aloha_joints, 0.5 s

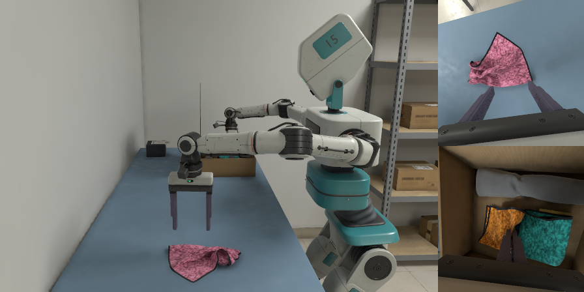R joints 110 77 -122 62 -67 87 -19, 412 -582 37, -1 24 -97, 2 -97 -24, 3. L joints 107 37 -114 63 -72 84 109, 584 313 91, 0 0 -100, 100 -7 0, 91. Torso joints 303. Base. Camera 527 1413 611, -2 -97 -24, -100 2 0
[1.864, 0.639, -1.993, 1.101, -1.248, 1.468, 1.898, 0.71, 1.924, 1.340, -2.123, 1.078, -1.168, 1.511, -0.337, 0.02, 0.303, 0.000, 0.000, 0.000]

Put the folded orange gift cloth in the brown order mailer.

[1.864, 0.638, -1.993, 1.100, -1.248, 1.468, 1.898, 0.71, 1.885, 1.324, -2.126, 1.032, -1.145, 1.488, -0.377, 0.00, 0.303, 0.000, 0.000, 0.000]
